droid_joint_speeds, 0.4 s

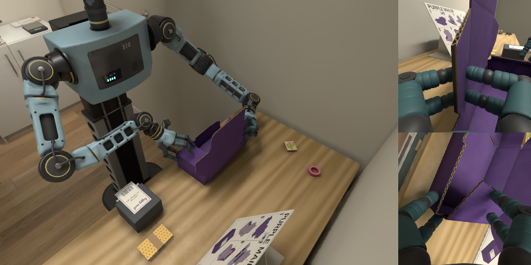R joints 44 29 -92 122 8 -66 65, 361 57 89, 50 44 -74, 62 41 67, 70, tips 19 -43 130, 19 43 131, -19 42 130, -19 -42 128. L joints 7 42 -14 67 141 -71 -19, 496 264 128, 43 -90 -2, -90 -43 3, 0, tips 19 7 106, 19 -6 107, -19 -7 107, -19 6 107. Torso joints 767. Base. Camera 864 -390 865, -49 52 -70, 73 68 0

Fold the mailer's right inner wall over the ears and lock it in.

[0.05, -0.10, -0.03, -0.05, 0.04, -0.08, -0.10, 0.39, 0.000, 0.000, 0.000, 0.000, 0.000, 0.000, 0.000, 0.000, 0.000, 0.000, 0.000, 0.000, -0.18, -0.20, 0.25, -0.07, 0.00, -0.31, -0.69, 1.00, 0.000, 0.000, 0.000, 0.000, 0.000, 0.000, 0.000, 0.000, 0.000, 0.000, 0.000, 0.000, 0.000, 0.000, 0.000, 0.000]
